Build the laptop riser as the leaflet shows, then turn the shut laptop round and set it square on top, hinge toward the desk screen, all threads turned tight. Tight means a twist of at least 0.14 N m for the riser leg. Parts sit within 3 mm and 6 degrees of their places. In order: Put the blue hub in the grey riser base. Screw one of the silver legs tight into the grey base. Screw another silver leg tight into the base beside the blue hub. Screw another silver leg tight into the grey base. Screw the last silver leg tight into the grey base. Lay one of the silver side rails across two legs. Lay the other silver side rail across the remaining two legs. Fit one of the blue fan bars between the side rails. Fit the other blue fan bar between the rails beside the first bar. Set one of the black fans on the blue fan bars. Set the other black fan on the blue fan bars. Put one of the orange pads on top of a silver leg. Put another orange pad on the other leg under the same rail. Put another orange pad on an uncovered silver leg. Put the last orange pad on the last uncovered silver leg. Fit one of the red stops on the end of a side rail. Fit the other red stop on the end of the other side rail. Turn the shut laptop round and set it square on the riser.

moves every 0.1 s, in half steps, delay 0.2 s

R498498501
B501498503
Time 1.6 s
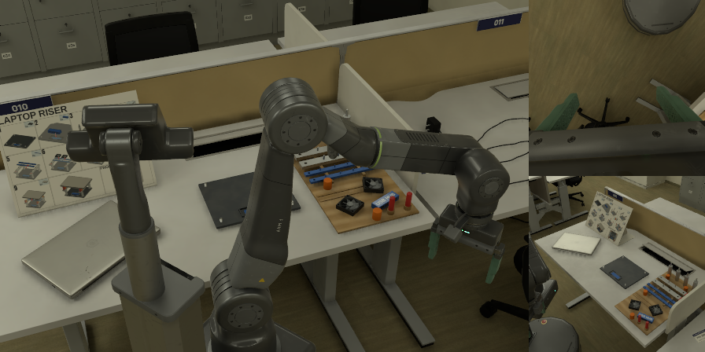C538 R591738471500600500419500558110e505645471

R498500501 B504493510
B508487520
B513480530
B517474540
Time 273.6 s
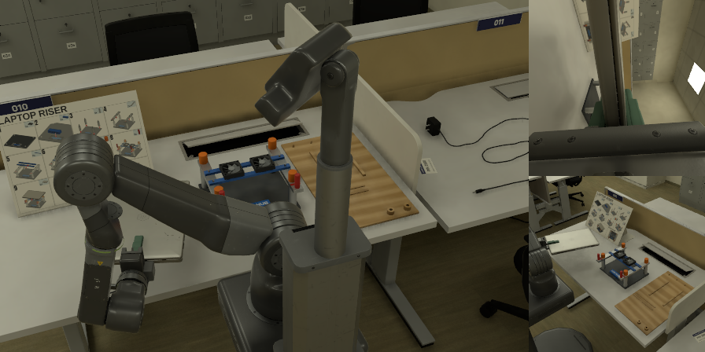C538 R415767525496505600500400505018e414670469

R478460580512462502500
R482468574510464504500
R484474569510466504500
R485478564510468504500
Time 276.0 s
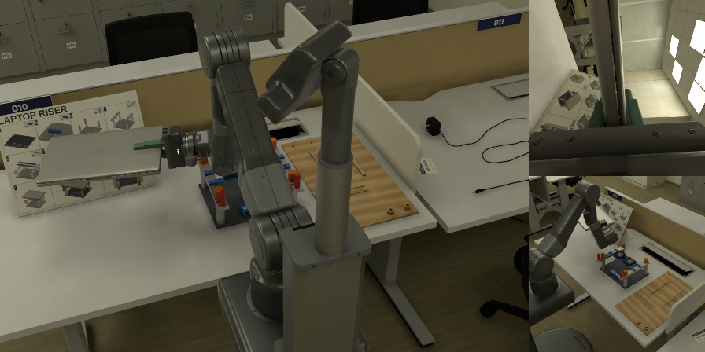C538 R404749596401505486495400500018e471663566

R526490494498486512500
R519490488496494510500
R511490489
hold
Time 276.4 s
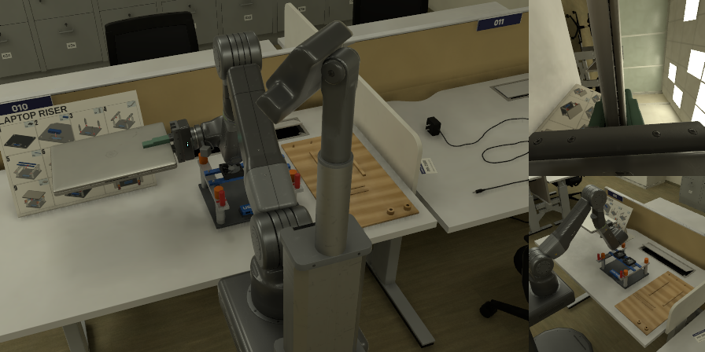C538 R409749596405505469496400499018e478667572

hold
R502492499497500514500
R501492497496498517500
hold
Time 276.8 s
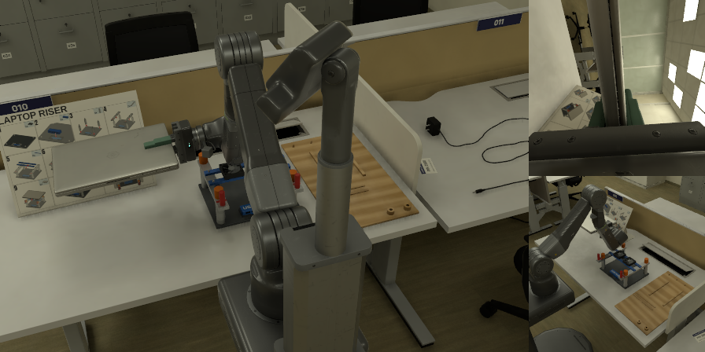C538 R410749596405504469496400499018e479667571

R501490497496500512500
R501490497
hold
hold
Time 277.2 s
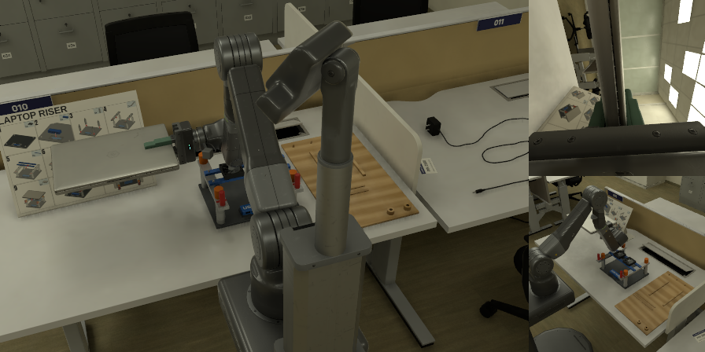C538 R410749596405501469499400500018e478668573

R501490497496500512500
B500497500
B500490500
B500480500
B499470500
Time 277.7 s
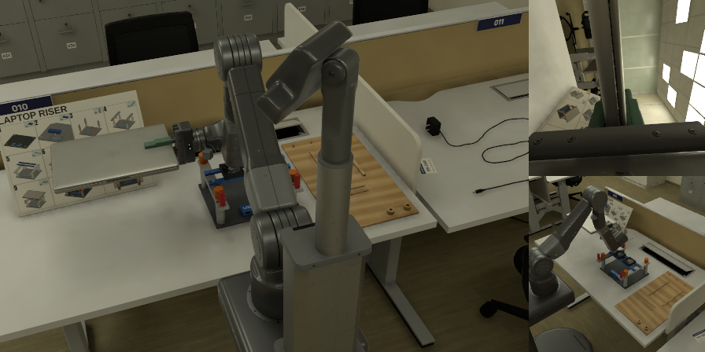C538 R410749596405500469500400500018e478669573

B499460501
B499451501
B499444501
B499439501
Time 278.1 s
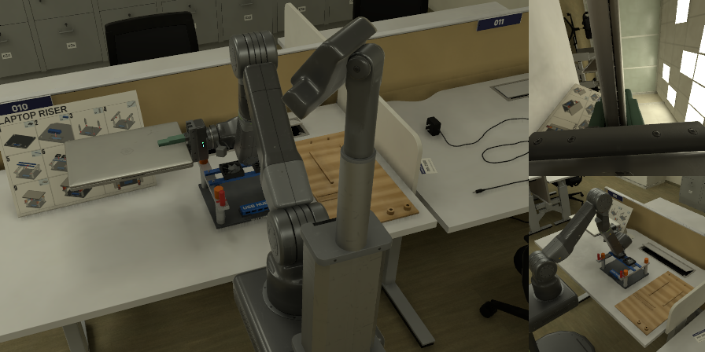C538 R421749599405500469500400500018e490669576

B499435501
B499433501
B498432501
B498432501
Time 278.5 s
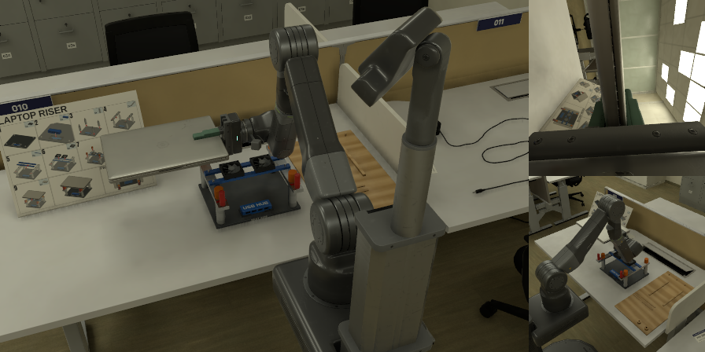C538 R446749607405500469500400500018e514669584

B499435501
B499439501
B499445501
B499452500
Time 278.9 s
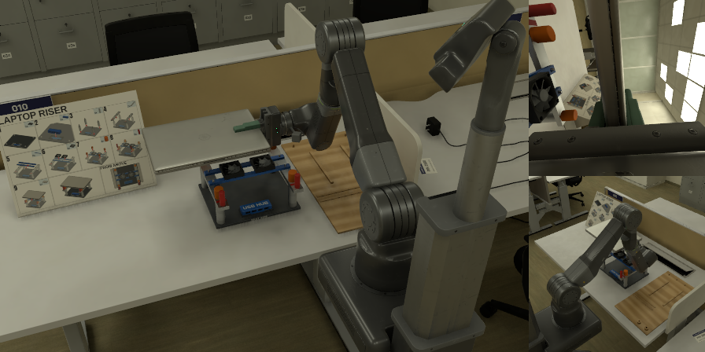C538 R474749615405500468500400500018e541669593

B499460500
B499470500
B500480501
R497492497 B500490500
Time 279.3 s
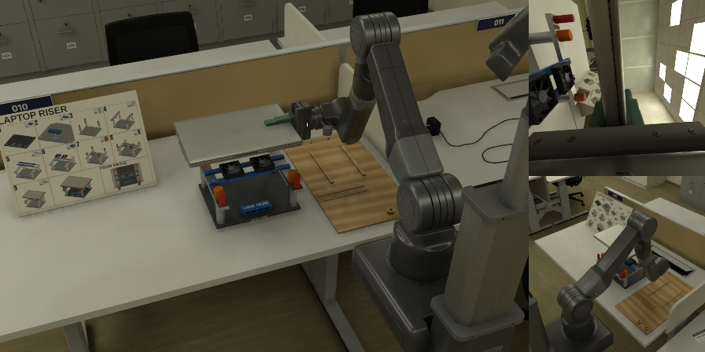C538 R494749622405500468500400500018e562669599

hold
hold
hold
hold
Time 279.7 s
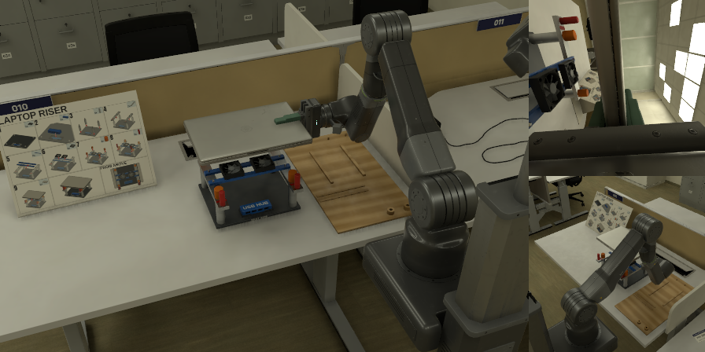C538 R499749623405500468500400500018e567669601

hold
R501514497
R500534496
R500546496497498510500
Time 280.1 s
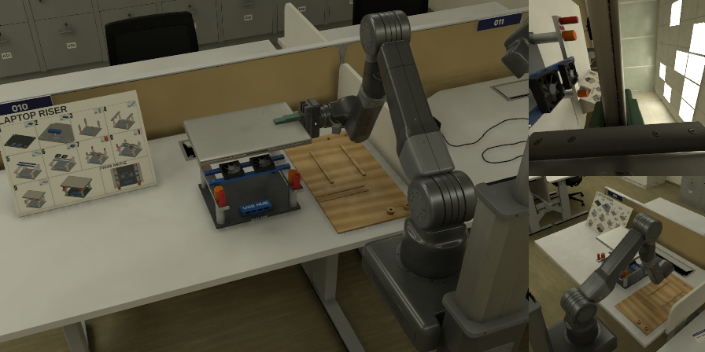C538 R499749623405500468500400500018e567669601

R500542496
R500536496
R501528497
R501524497
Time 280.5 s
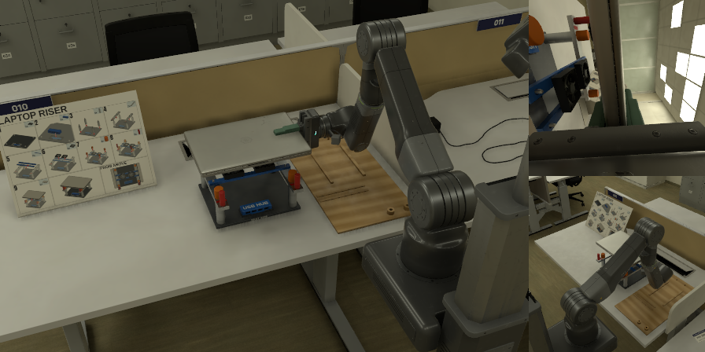C538 R499759623406500467500400500018e565677606

R501522497
R501516497
R501512497
R501508497
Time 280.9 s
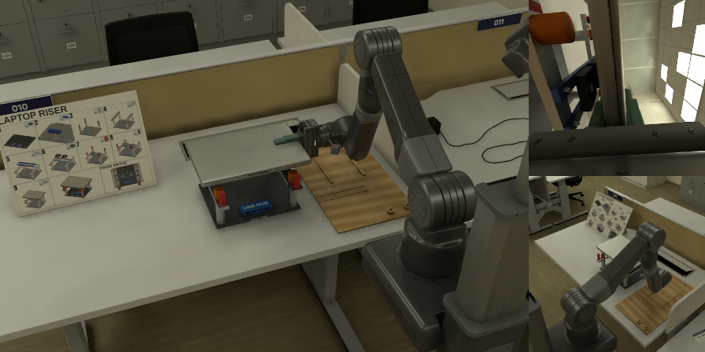C538 R498767623405500467500400500018e564683609

R501506497
R501504497
R501504497
R501500497
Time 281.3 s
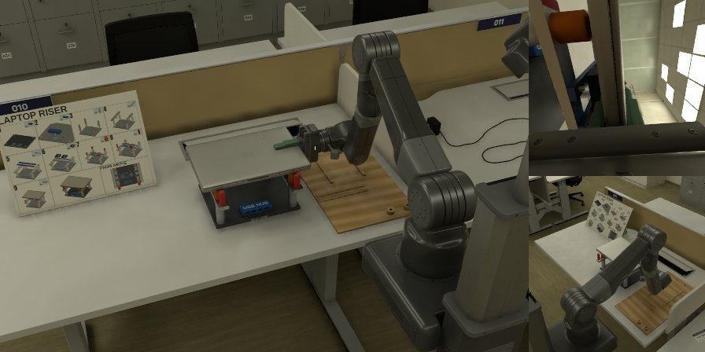C538 R498771623405500467500400500018e564686610

R501502497500500500514
hold
hold
hold
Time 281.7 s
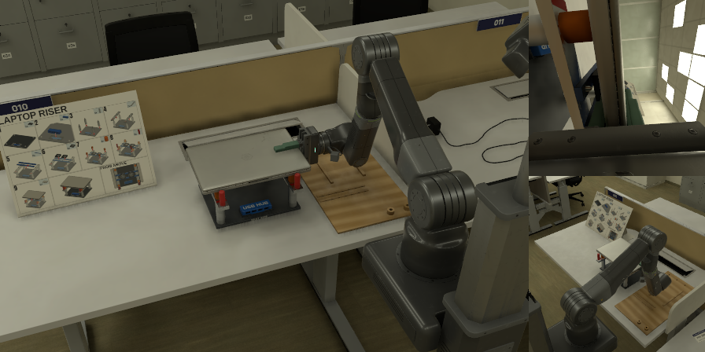C538 R498772622405501467500400499018e564687611

hold
hold
hold
hold
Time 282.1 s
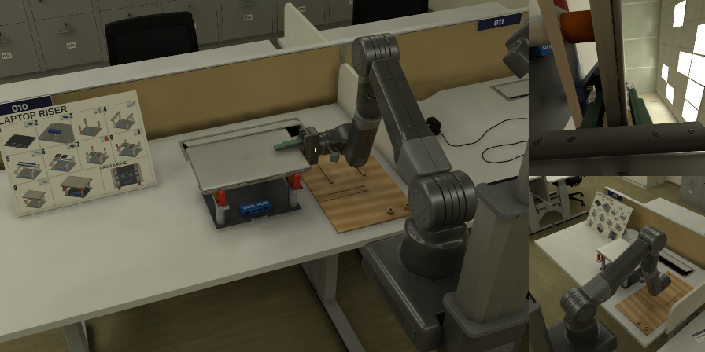C538 R498773622405500467500400500032e564688611

hold
hold
R500496496
hold
R500498496
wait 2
R524498506
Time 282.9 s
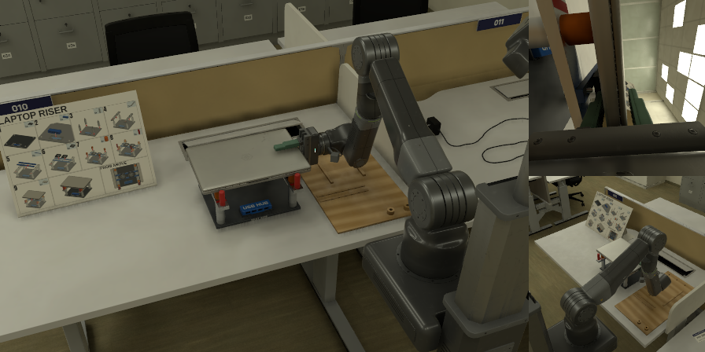C538 R498773622405500467500400500032e564688611

R547498516
R566498521
R573498522
R577498525
R574490524500498500514
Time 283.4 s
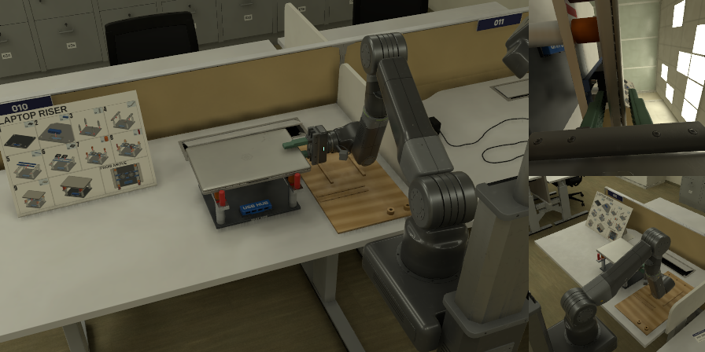C538 R507773625405500467500400500032e571688613

R557458518
R537420511500500500524
R516398502
R506396498500500500516
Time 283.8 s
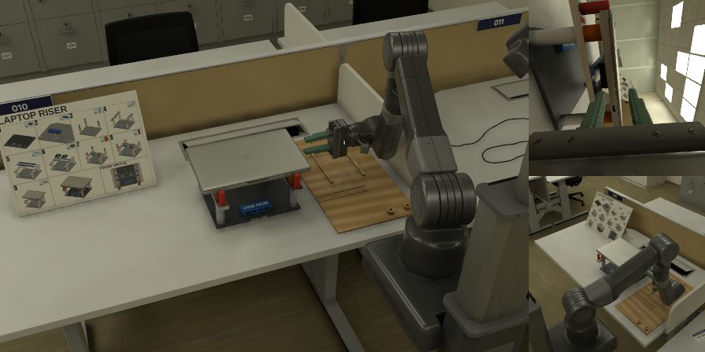C538 R522769630406500467500400500032e584686614

R499416498
R499442498
R499470498
hold
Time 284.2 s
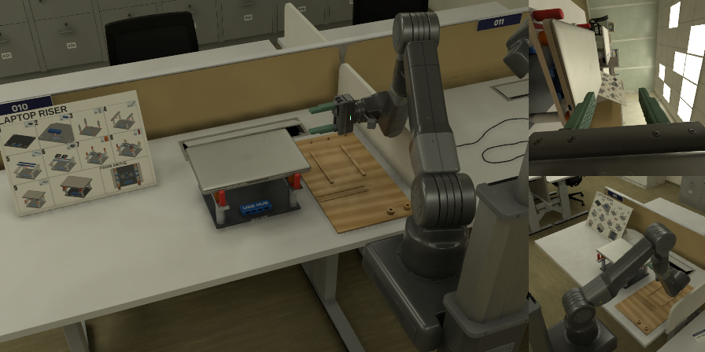C538 R524749631406500467500400500060e586671605

R499498498
hold
hold
hold
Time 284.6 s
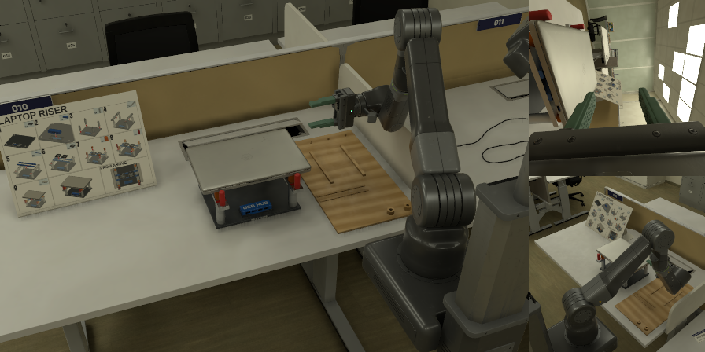C538 R524745631406500467500400500060e586668603

hold
hold
hold
hold
